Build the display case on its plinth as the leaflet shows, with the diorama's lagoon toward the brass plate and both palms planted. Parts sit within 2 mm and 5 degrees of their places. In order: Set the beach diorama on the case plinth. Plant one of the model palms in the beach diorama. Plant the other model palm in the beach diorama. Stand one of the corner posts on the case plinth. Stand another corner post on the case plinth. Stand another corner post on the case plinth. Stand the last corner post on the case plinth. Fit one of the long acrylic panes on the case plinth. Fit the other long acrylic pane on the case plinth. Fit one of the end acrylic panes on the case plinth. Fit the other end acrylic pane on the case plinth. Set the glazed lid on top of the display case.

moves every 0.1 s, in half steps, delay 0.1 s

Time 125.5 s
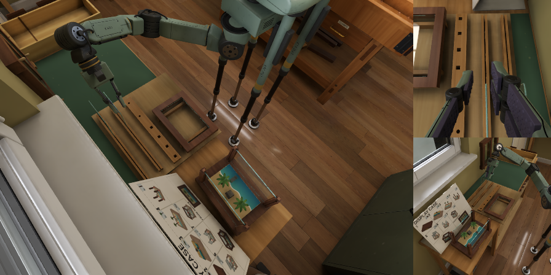C565 R426680364539580454423500436024e447672459

R454524545506498504500
R476514525e504488513
R489508512e504484513
R497502503501500502500e502484508
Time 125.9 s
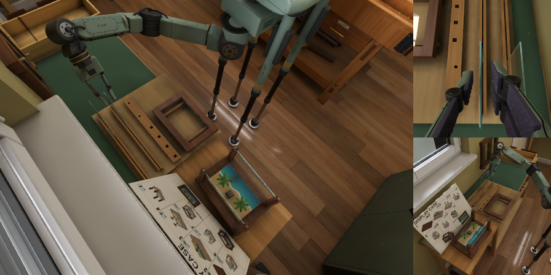C565 R415685374538582457425500434024e448671461

hold
hold
R500500500
hold
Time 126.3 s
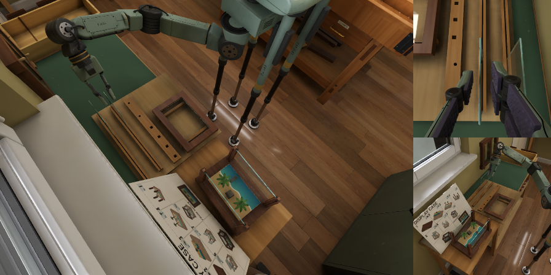C565 R415685374537583457425500434024e448669462

R503514497
R509538489
R512552486
R512550486
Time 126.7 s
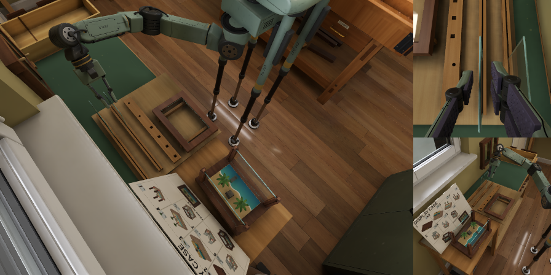C565 R416689373537583457425500434024e448671463

R508534491
R503516497
R500504500
hold
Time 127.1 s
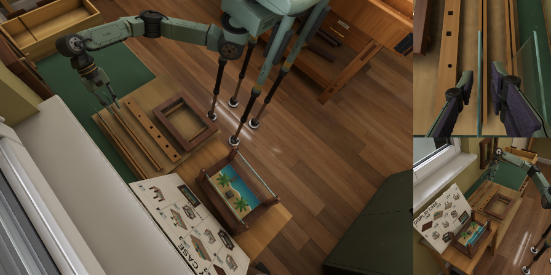C565 R417696371537583458425500434024e448676464

hold
R500500500501500502476
hold
R500500500500500500500
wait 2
